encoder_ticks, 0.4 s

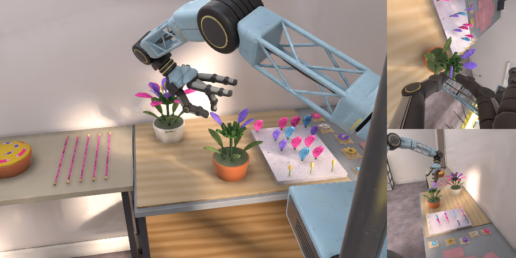R joints -45 64 -20 57 -8 96 147, 710 339 258, -25 -65 -72, -34 -64 69, 17, tips 0 -21 176, 30 124 157, 0 19 178, -30 118 162. Torso joints 596. Camera -433 467 864, 86 -6 -51, -9 -100 -3
1538,2779,1819,2693,1956,3145,3725,17,0,-21,176,30,124,157,0,19,178,-30,118,162,596

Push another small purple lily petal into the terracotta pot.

1542,2772,1825,2689,1955,3146,3703,17,0,-22,176,30,124,158,0,19,178,-30,124,157,597
